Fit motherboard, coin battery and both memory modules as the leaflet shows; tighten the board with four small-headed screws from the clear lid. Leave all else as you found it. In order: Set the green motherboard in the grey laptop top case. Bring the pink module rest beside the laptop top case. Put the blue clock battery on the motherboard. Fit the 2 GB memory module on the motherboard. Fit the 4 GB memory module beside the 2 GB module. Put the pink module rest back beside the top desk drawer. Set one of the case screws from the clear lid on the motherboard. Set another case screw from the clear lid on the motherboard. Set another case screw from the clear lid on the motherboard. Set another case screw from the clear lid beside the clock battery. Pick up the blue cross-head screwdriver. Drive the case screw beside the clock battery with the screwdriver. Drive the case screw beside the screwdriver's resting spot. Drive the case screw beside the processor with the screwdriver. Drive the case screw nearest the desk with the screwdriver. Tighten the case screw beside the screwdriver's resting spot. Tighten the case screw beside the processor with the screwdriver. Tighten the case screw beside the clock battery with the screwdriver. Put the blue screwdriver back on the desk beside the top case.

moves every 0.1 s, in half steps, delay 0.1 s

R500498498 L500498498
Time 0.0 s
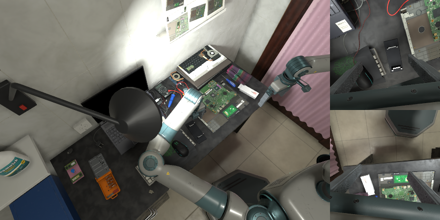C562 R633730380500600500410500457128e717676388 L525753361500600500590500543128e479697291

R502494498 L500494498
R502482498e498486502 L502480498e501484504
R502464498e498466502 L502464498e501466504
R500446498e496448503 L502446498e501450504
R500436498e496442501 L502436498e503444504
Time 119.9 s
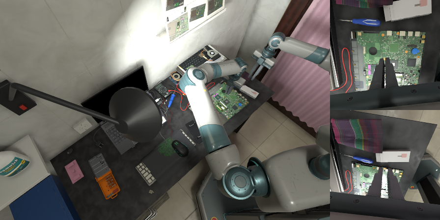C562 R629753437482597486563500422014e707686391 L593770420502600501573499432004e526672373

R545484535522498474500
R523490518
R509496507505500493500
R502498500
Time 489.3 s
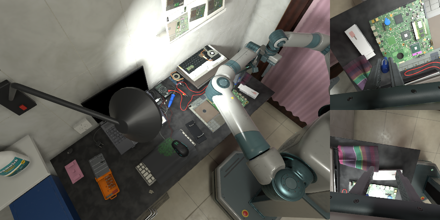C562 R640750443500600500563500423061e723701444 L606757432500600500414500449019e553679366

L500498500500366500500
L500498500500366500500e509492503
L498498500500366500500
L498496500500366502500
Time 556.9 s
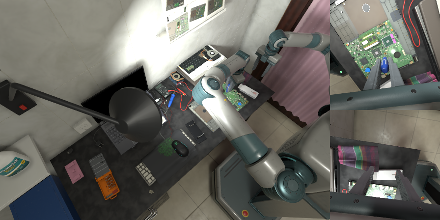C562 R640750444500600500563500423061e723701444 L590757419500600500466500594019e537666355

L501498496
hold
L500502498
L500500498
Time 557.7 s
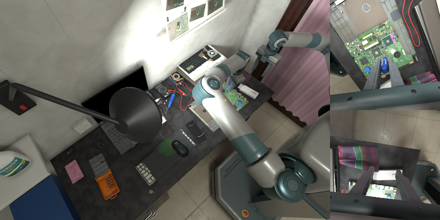C562 R640750443500600500563500423061e723701444 L590757419500600501466499594019e537666356

hold
L499504496
Le507500505
hold
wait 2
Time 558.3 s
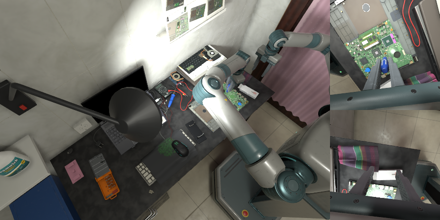C562 R640750443500600500563500423061e723701444 L590757419500600501466499594019e538665355

L500498498
L500496498
L500494498
hold
L500498498
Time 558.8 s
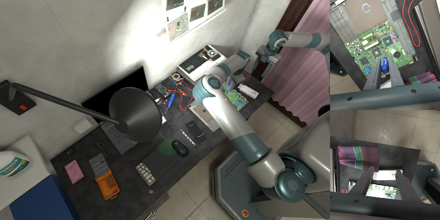C562 R640750444500600500563500423061e723701444 L590757419500600500466500594019e538665356

L500502498
hold
hold
hold
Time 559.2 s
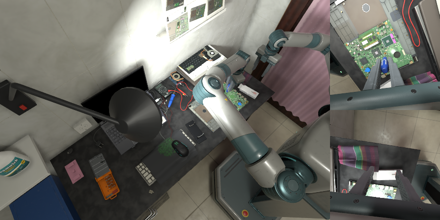C562 R640750443500600500563500423061e723701444 L590757419500600500466500594019e538665356

L499500496
L499502496
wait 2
L499498496
L499494496
hold
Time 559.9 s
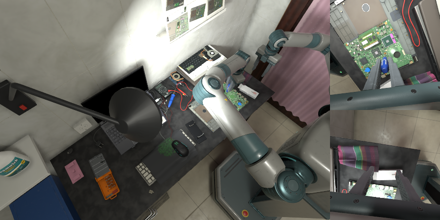C562 R640750443500600500563500423061e723701444 L590757419500600501466499594019e538665356

hold
L499498496
L499502496
hold
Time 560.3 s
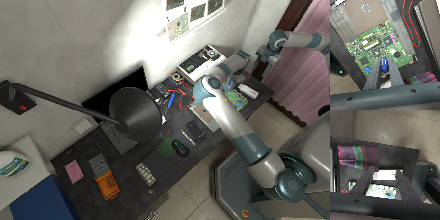C562 R640750443500600500563500423061e723701444 L590757419500600500466500594019e538665356

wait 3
L500496498
hold
L500494498
L500496498
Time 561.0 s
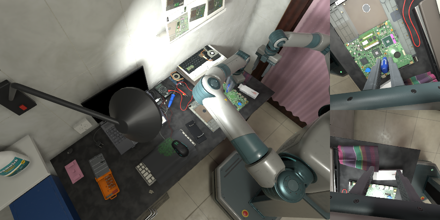C562 R640750443500600500563500423061e723701444 L590757419500600500466500594019e538665355

L500498498
L500502498
hold
hold
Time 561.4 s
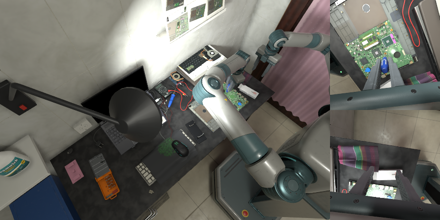C562 R640750443500600500563500423061e723701444 L590757419500600500466500594019e538665356

hold
L499496496
L499494496
hold
hold
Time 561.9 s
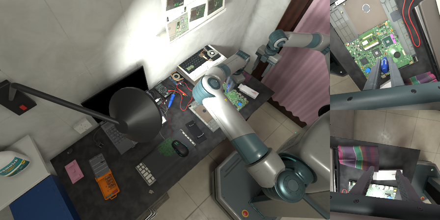C562 R640750443500600500563500423061e723701444 L590757419500600500466500594019e538665355

L502498498
L502502498
hold
hold
hold
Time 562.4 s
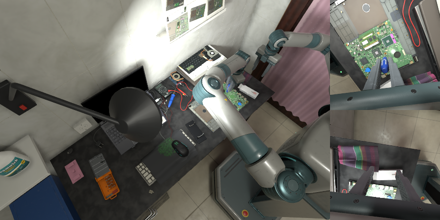C562 R640750443500600500563500423061e723701444 L590757419500600500466500594019e538666356

hold
L499502496
hold
L497504496
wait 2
L500498498
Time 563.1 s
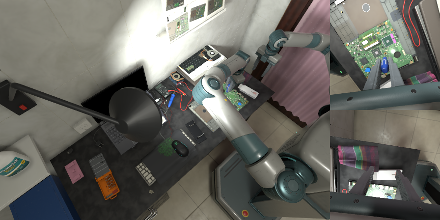C562 R640750443500600500563500423061e723701444 L590757419500600501466499594019e537666355

L500496498
L500494498
hold
L500498498
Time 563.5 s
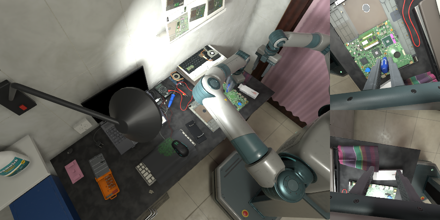C562 R640750444500600500563500423061e723701444 L590757419500600500466500594019e538666356

hold
L500502498
hold
hold
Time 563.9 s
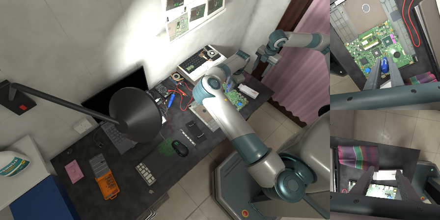C562 R640750443500600500563500423061e723701444 L590757419500600500466500594019e538666356

L499498496
hold
hold
hold
L499502496
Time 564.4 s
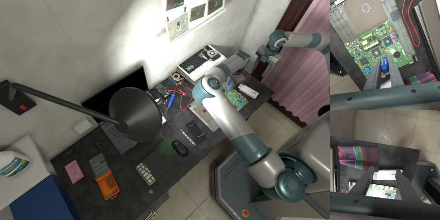C562 R640750443500600500563500423061e723701444 L590757419500600501466499594019e537666355

hold
L499504496
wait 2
L499498496
L499496496
L499494496
hold
L500498498
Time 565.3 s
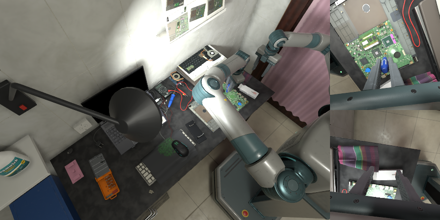C562 R640750444500600500563500423061e723701444 L590757419500600500466500594019e537666355

hold
L500502498
hold
hold
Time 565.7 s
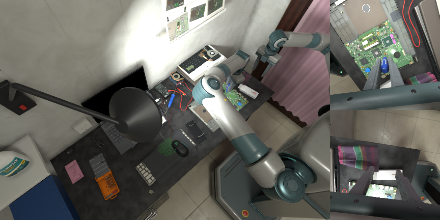C562 R640750443500600500563500423061e723701444 L590757419500600500466500594019e537666355

hold
hold
L499502496
L499504496
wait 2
L500500498
L500496498
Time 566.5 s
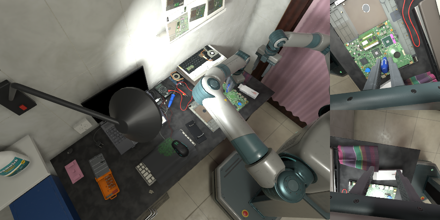C562 R640750443500600500563500423061e723701444 L590757419500600501466499594019e537666355

L499486496
L499478496
L499478496
hold
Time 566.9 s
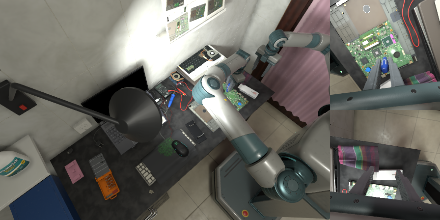C562 R640750444500600500563500423061e723701444 L590755419500600500466500594019e537665355

hold
hold
L502488498
L499476496
L489458484e492474487
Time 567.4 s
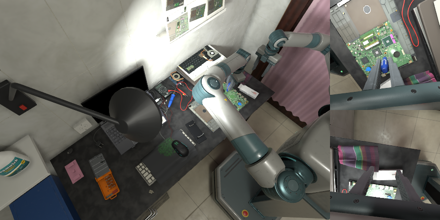C562 R640750444500600500563500423061e723701444 L590754419500600500466500594019e537664355

L474448466e475464472
L449444440e448456448
R497498496500502500500 L427448415
R493500493500510500500 L411452396
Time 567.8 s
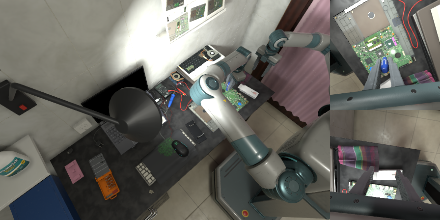C562 R640750444500600500563500423061e723701444 L586746414500600501467499594019e533658350

R486502490500524500493 L405454386
R475506486500546500500 L405454382e414470387
R462510482500568498488 L405454384e421472380
R454512478500584498500 L405456384e428478376
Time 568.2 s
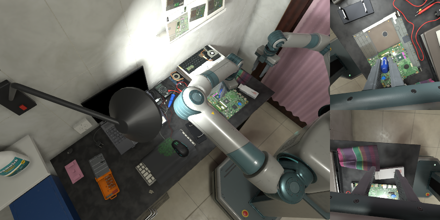C562 R637751442499600500552500415054e721701445 L569738395500600502467498594019e516651330

R449514474502590500495 L408458390e436486377
R449514472502594500500e443510512 L423464408e450492395
R448514470500594500495e445498513 L443474429e466496421
R449514474500594500500e445498511 L467484459
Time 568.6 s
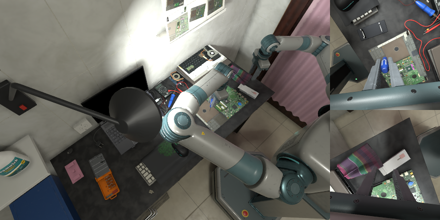C562 R629754438500600500500500400044e711704447 L553730376500600501466499594019e504647308

R449516474500594500495e441510508
R449516474500596500500e442518506 L497498494
R449516474500596500495
R449514474500596500500
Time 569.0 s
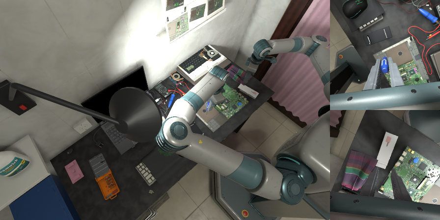C562 R619757434500600500444500417034e701705449 L549728371500600500466500594019e501647302

R447514473500594500495e446500505
R447514473500594500500e442494504
R449514474502594500495e443500502
R449516474502596500500e443516498
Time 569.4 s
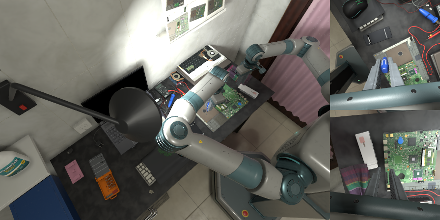C562 R610760430501600500407500462024e691706449 L549729371500600500466500594019e501647302

R449516474500596502495
R449516474500594502500
R449514472500592502496
R453518476500584500500
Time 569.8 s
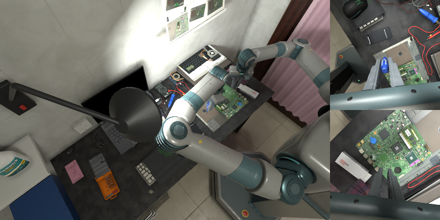C562 R600763425500600500402500521014e681709448 L549729371500600500466500594019e501647302

R460526480500572500500
R475538486500550500500
R486544490502530502500
R495538495
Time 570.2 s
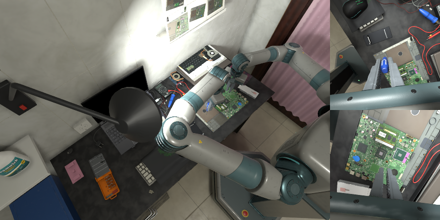C562 R593768422501600499422501562009e672714446 L549729371500600500466500594019e501647302

R499528496
R500514498
R502506500500500500500
hold
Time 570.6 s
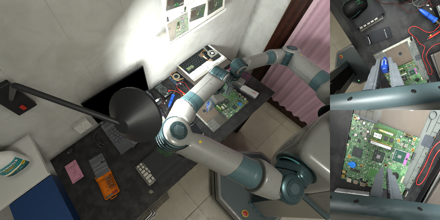C562 R592774421500600500425500567009e672718445 L549729371500600500466500594019e501647302

hold
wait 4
L504498497
hold
hold
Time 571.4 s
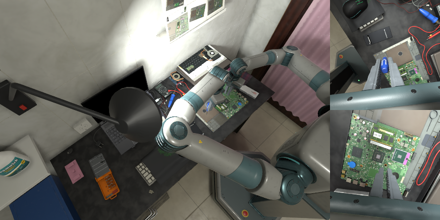C562 R592774421500600500425500567009e673718445 L549729371500600500466500594019e501647302

hold
R500504498
R500510498
R499520496
R499524496
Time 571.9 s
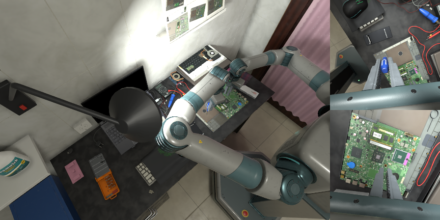C562 R592775421500600500425500567009e673719445 L549729371500600500466500594019e502647302

R499522496
R500518498
hold
hold
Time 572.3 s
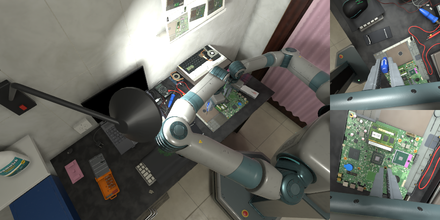C562 R592779421500600500425500567009e673721444 L549729371500600500466500594019e502647302

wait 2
R502502498
R502504498
R502508498
R500506498498500502500
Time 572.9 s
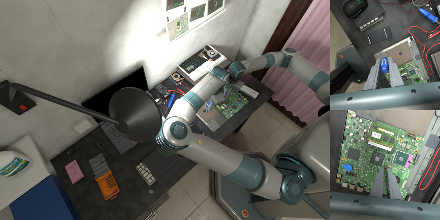C562 R592780421500600500425500567009e673722444 L549729371500600500466500594019e502647302

R500504498
hold
R502500498500500500500
hold
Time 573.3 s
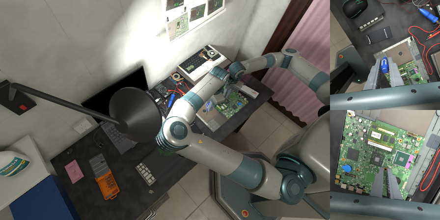C562 R592781421499600499425500567009e673722444 L549729371500600500466500594019e502647302

hold
hold
R500496500500500500497
hold
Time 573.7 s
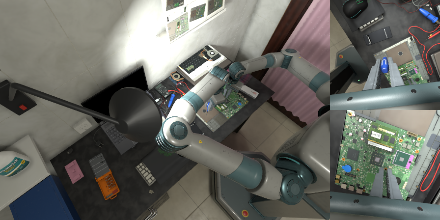C562 R592781421500600499426500567009e673722444 L549729371500600500466500594019e502647302

hold
hold
hold
R502498498500500500496
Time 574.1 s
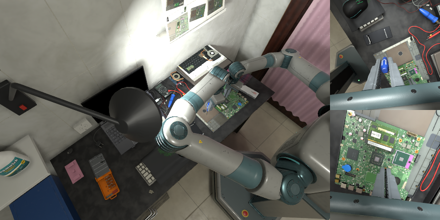C562 R592781421500600499425500567004e673722444 L549729371500600500466500594019e502647302

R502498498500500500497
hold
R502498498500500500509
hold
